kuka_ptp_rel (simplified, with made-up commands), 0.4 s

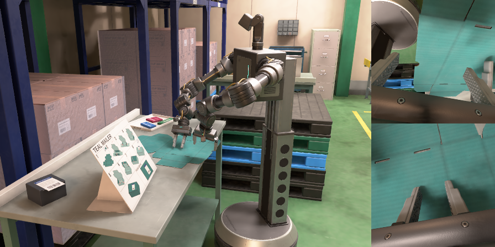R joints 57 12 -83 85 -42 -34 80, 548 70 871, 35 50 -79, 82 -57 0, 40. L joints 81 47 -109 112 -48 2 24, 424 203 912, -10 -44 -89, 80 -57 19, 110. Torso joints 827. Base. Camera 915 1908 1589, -21 -93 -30, -97 22 -1

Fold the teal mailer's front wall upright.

R: PTP_REL {A1 -0.39, A2 -0.47, A3 -0.91, A4 0.21, A5 0.87, A6 -0.73, A7 0.19}
L: PTP_REL {A1 -1.76, A2 -0.33, A3 -0.59, A4 -1.85, A5 2.67, A6 0.83, A7 -1.93}
